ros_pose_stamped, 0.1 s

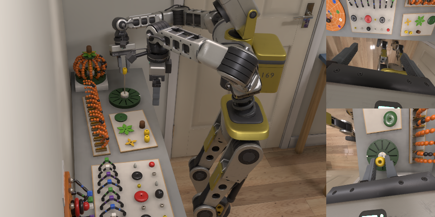R 466 -292 166, -10 32 -94, 93 36 2, 23. L 336 225 408, 0 0 -100, 0 -100 0, 110. Base. Camera 373 1330 1160, -5 -80 -60, -100 2 5
right_pose: {position: {x: 0.4656, y: -0.2921, z: 0.1658}, orientation: {x: -0.557, y: -0.812, z: -0.105, w: 0.135}}
right_gripper: {position: 0.0228}
left_pose: {position: {x: 0.3355, y: 0.2250, z: 0.4078}, orientation: {x: 1.000, y: 0.001, z: 0.001, w: 0.000}}
left_gripper: {position: 0.1100}
base: {forward: 0.0000, left: 0.0000, turn_left: 0.000}

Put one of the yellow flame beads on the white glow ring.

right_pose: {position: {x: 0.4660, y: -0.2930, z: 0.1308}, orientation: {x: -0.558, y: -0.812, z: -0.105, w: 0.135}}
right_gripper: {position: 0.0000}
left_pose: {position: {x: 0.3360, y: 0.2245, z: 0.4078}, orientation: {x: 1.000, y: 0.001, z: 0.000, w: 0.000}}
